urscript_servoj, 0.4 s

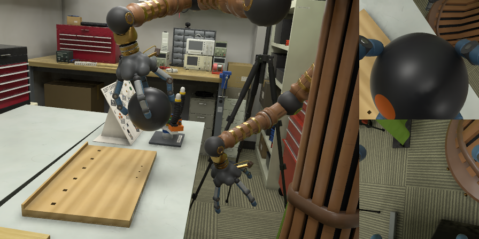R joints 5 36 -106 80 35 -104 -6, 361 16 620, 5 -52 -85, -13 84 -52, 195, tips 0 -110 179, 109 0 179, 0 109 179, -109 0 179. L joints -12 96 105 132 -96 -92 -55, 363 453 1049, -3 -35 -94, -45 -83 33, 142, tips 0 82 179, 81 0 179, 0 -80 179, -80 1 179. Torso joints 411. Base. Camera -601 907 1311, 82 -50 -28, -50 -86 7
servoj([0.0844, 0.6268, -1.8522, 1.3945, 0.6035, -1.8096, -0.1039]) # right
rq_move(0) # right
set_thumb([0.000, -0.110, 0.179]) # right
set_index([0.109, 0.000, 0.179]) # right
set_middle([0.000, 0.109, 0.179]) # right
set_ring([-0.109, 0.000, 0.179]) # right
servoj([-0.2160, 1.6806, 1.8279, 2.3017, -1.6736, -1.6118, -0.9582]) # left
rq_move(69) # left
set_thumb([0.000, 0.082, 0.179]) # left
set_index([0.081, 0.000, 0.179]) # left
set_middle([0.000, -0.080, 0.179]) # left
set_ring([-0.080, 0.001, 0.179]) # left
set_torso([0.411])
set_base([0.000, 0.000, 0.0000])

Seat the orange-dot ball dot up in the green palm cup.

servoj([0.0809, 0.6261, -1.8505, 1.3919, 0.6030, -1.8081, -0.1034]) # right
servoj([-0.4912, 1.7904, 1.8009, 2.3692, -1.5120, -1.5765, -0.8631]) # left
rq_move(89) # left
set_thumb([0.000, 0.076, 0.179]) # left
set_index([0.062, -0.002, 0.178]) # left
set_middle([0.000, -0.062, 0.179]) # left
set_ring([-0.062, -0.002, 0.178]) # left
set_base([0.000, 0.000, 0.0005])
